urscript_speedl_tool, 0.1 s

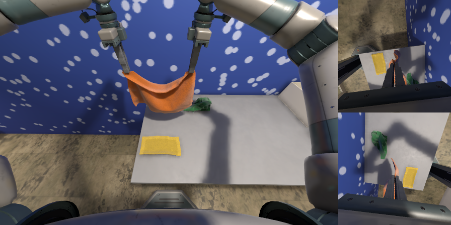R 106 267 503, -7 100 0, 0 0 -100, 4. L -201 268 503, 7 100 0, 0 0 100, 4. Base. Head 0 49. Camera 690, 0 75 66, 100 0 0

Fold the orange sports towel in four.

speedl(in_tool([0.000, 0.000, 0.000, 0.00, 0.00, 0.00]), a=5) # right
rq_move(255) # right
speedl(in_tool([0.000, 0.000, 0.000, 0.00, 0.00, 0.00]), a=5) # left
rq_move(255) # left
set_base([0.000, 0.000, 0.00])
set_head([0.00, 0.00])
